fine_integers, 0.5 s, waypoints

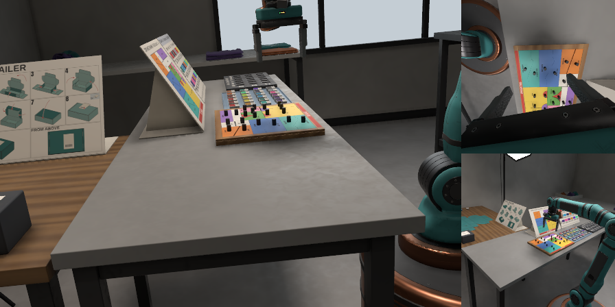R 495 28 212, 0 0 -100, 90 43 0, 110. Camera 378 1248 331, 21 -93 -30, -98 -19 -9
49526,2774,21249,-16773,-26563,-13,11000

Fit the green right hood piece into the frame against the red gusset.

done
